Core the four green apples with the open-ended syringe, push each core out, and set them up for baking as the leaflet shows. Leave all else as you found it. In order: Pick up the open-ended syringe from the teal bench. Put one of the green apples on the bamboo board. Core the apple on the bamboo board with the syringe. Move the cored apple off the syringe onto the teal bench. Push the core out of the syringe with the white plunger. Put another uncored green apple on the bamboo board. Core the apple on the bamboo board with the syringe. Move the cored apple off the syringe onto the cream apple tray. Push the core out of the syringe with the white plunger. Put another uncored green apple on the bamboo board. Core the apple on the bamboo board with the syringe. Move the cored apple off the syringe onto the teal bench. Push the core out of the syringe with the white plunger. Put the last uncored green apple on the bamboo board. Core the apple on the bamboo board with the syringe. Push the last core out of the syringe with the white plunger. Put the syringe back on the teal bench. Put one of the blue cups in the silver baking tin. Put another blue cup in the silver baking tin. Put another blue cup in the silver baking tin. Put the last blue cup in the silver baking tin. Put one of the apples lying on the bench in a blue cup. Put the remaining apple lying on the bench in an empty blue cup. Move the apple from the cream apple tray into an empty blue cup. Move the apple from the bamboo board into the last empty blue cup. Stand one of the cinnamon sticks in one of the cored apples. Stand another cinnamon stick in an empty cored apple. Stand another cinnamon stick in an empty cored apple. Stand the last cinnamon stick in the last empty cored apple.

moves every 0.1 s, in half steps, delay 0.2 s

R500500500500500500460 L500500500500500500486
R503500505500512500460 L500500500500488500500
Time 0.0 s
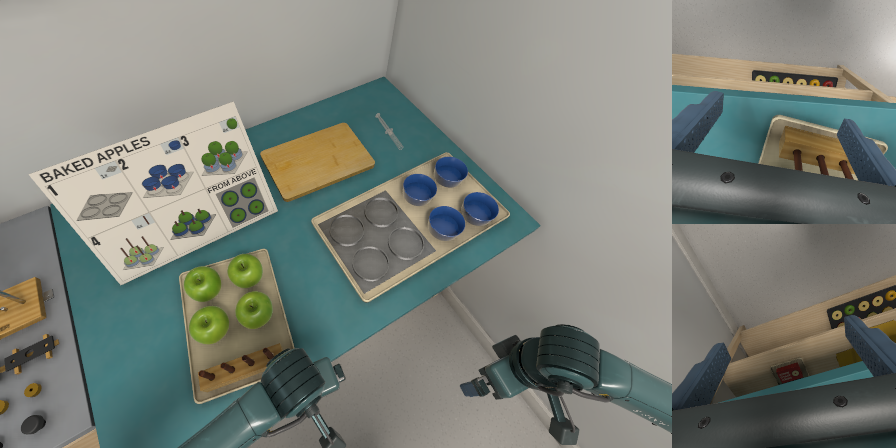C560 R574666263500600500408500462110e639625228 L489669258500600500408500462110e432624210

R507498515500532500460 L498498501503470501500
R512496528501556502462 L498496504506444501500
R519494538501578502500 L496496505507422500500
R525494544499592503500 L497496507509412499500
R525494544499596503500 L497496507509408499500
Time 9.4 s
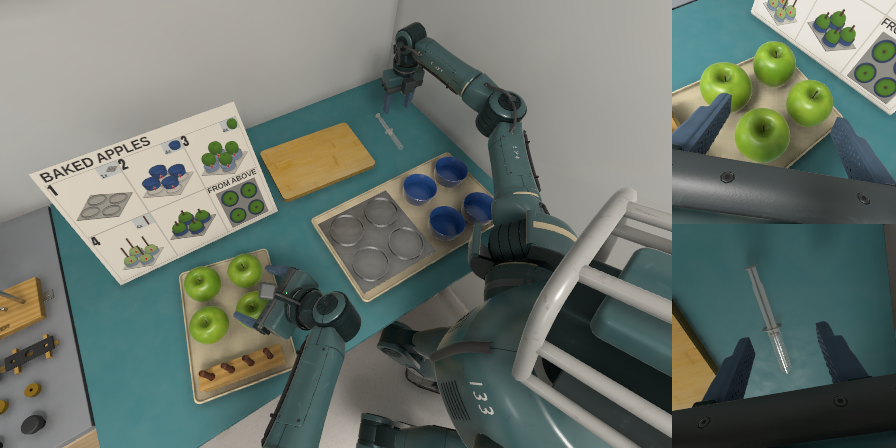C560 R552676453500600500593500537060e597630394 L462660302427557539547500588096e483612211

R486558492500496500500
R493552497e499520503
R497546499
R500530500
hold
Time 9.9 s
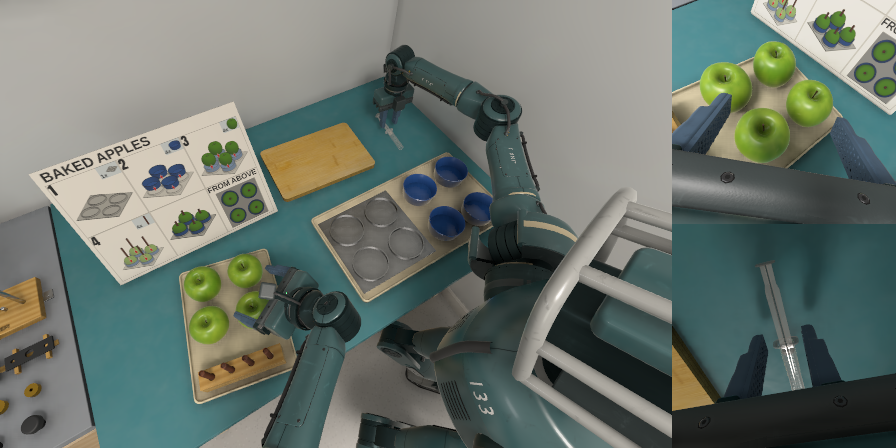C560 R547690451500600500591500541034e597633394 L462660302427557539547500588096e483612211

L500500500
hold
hold
R500504500
R500508500
R500510500
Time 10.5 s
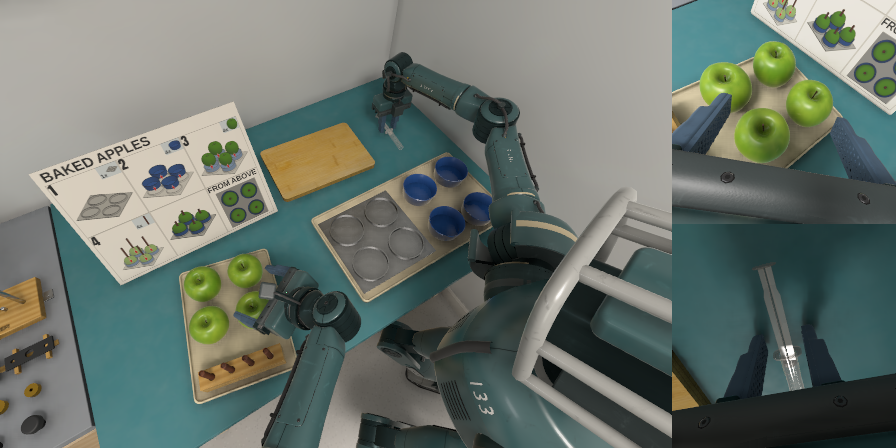C560 R547694451500600500591500541034e597635394 L462660302427557539547500588096e483612211

R500510500
R500510500
R500500500
hold
hold
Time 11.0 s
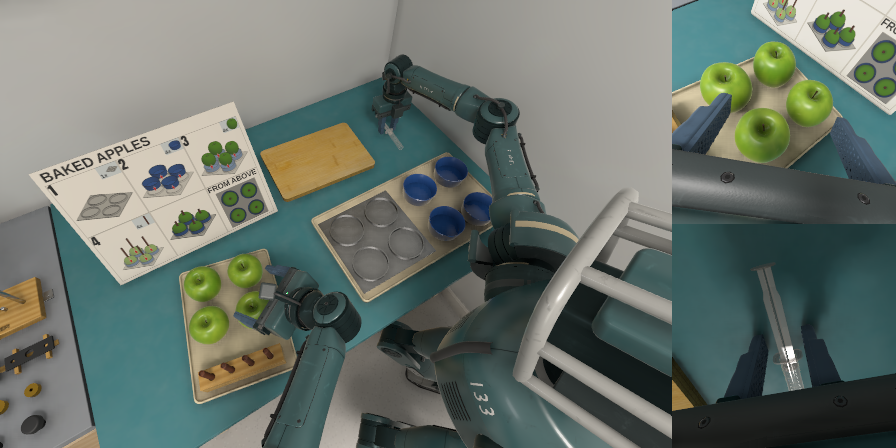C560 R547695451500600500591500541034e597635394 L463660302427557539547500588096e483612211

hold
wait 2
R501500502502498499500
R501498502502498499466
hold
hold
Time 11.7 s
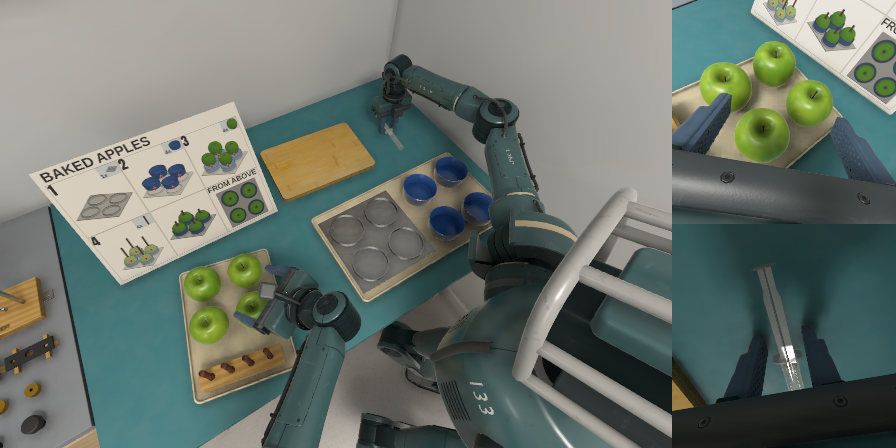C560 R547695451500600500591500541034e597635394 L462660302427557539547500588096e483612211

hold
hold
hold
hold
hold
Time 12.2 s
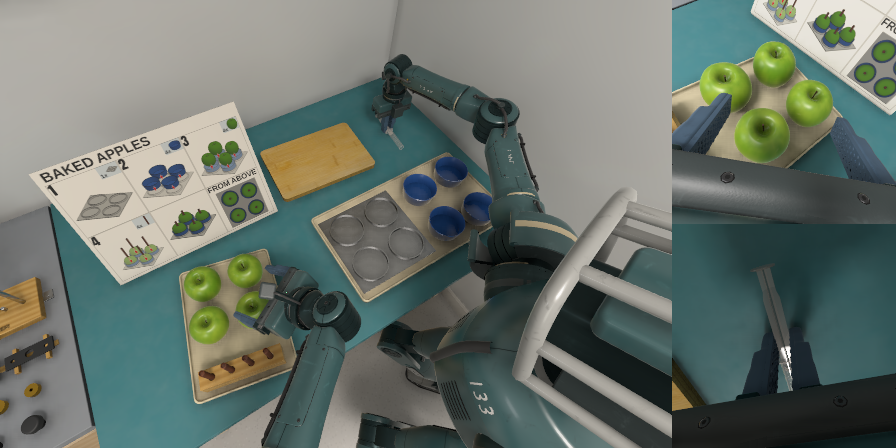C560 R547695451500600501591499541012e597635394 L462660302427557539547500588096e483612211

hold
hold
hold
R502500499
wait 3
L494510499500488500500
L489520497500478500500
L489522497500474500500
L490518495500476500500
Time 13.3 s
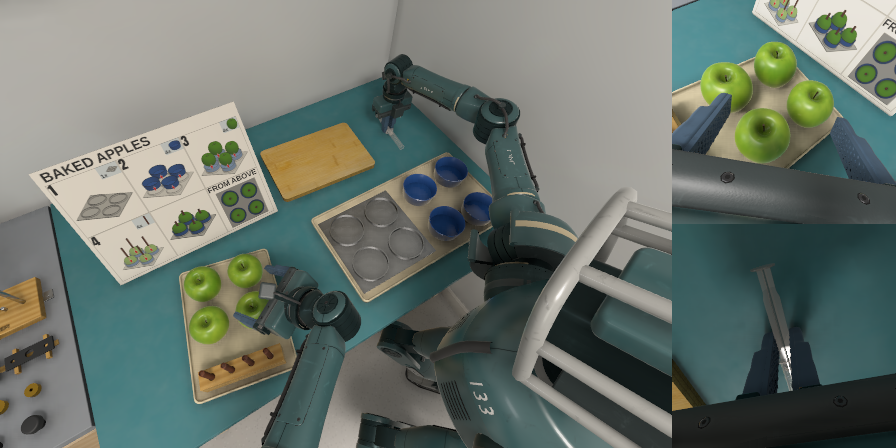C560 R548695450500600501591499541012e597635394 L462661302426557536544500590096e483612212

L493512497
hold
hold
hold
L491526496500498500500
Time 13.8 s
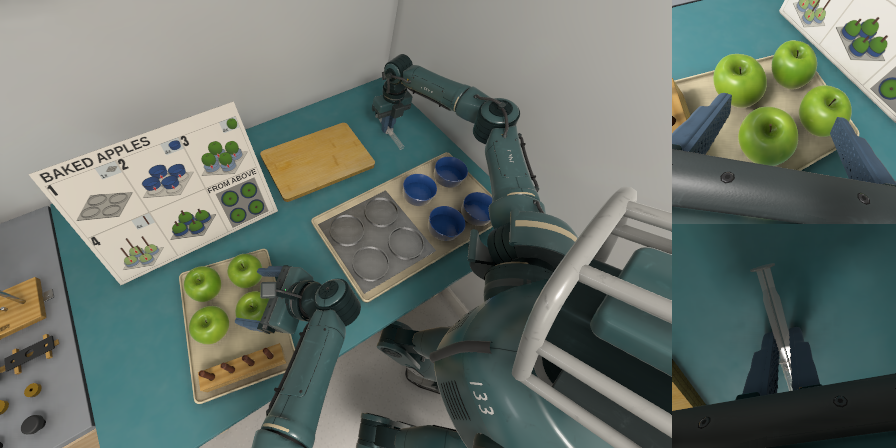C560 R547695451500600500591499541012e597635394 L460665302422557524530500596096e483614219

L482554494
L482564494
L489558497e494526506
L493556500
L495550503
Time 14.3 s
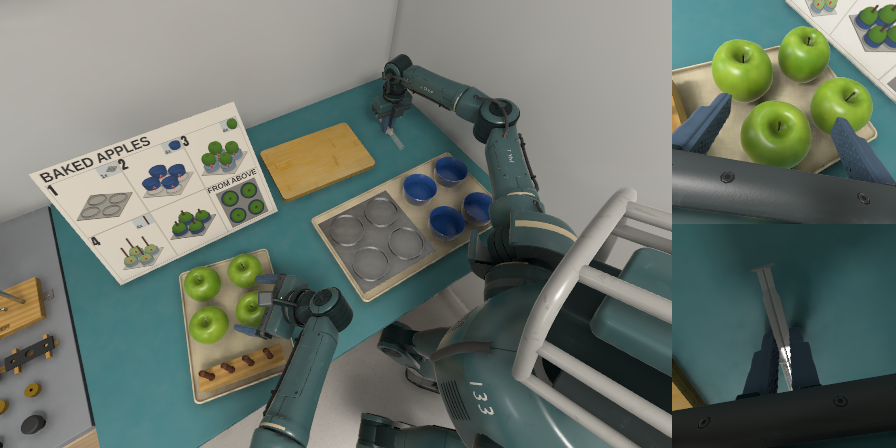C560 R548695451501600500591499541012e597635394 L457675301421557524529500596096e482620219

L498532501
L500510500
hold
L500500500499500498460
L500500500499500498460
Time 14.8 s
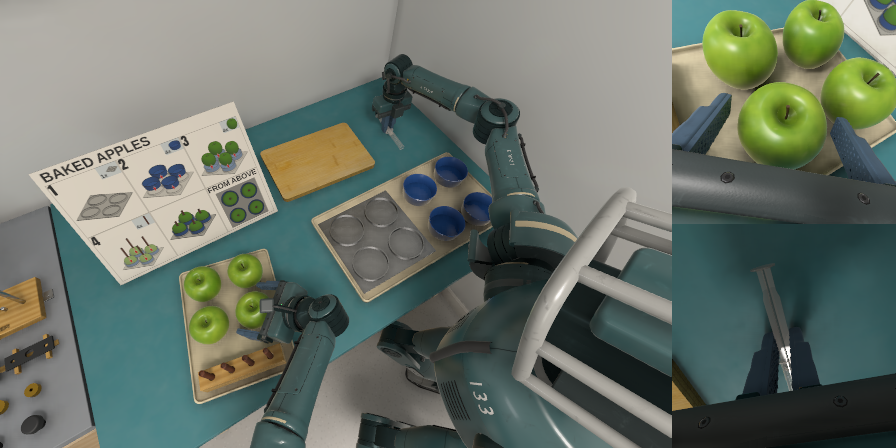C560 R548695451500600501591499541012e597635394 L456684301421557524529500596096e481625221

L500498500500500500460
L500498500501500502460
L500500500500500500490
L500500500500500500490
L500500500500500500490
